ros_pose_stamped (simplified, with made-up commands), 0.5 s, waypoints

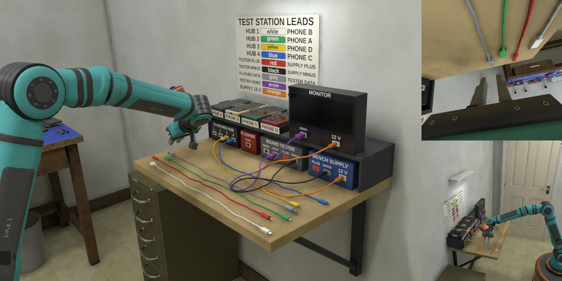R 827 297 64, 4 77 -64, -100 5 0, 21. Camera 67 -878 535, 59 74 -33, 77 -64 -7
pose: {position: {x: 0.8269, y: 0.2969, z: 0.0642}, orientation: {x: -0.623, y: 0.658, z: 0.292, w: 0.306}}
gripper: {position: 0.0209}

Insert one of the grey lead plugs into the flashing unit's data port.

pose: {position: {x: 0.8253, y: 0.3105, z: 0.0161}, orientation: {x: -0.623, y: 0.658, z: 0.292, w: 0.306}}
